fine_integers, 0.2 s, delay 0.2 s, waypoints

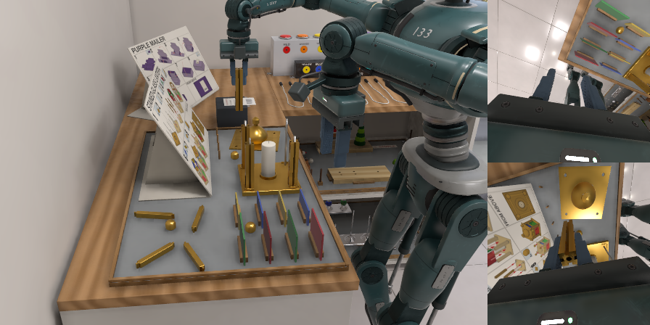R 503 -290 234, 1 -1 -100, -100 0 -1, 22. L 382 324 284, 0 0 -100, 18 -98 0, 47. Base. Camera 613 1070 665, -8 -88 -46, -100 9 -1
50340,-28991,23364,-22205,22189,-155,2172,38155,32378,28412,-31256,-2884,-8,4682,0,0,0

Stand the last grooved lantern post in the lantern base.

43951,-19683,27491,-22227,22180,-63,0,38143,32377,28377,-31261,-2807,-27,4682,23,-45,-2
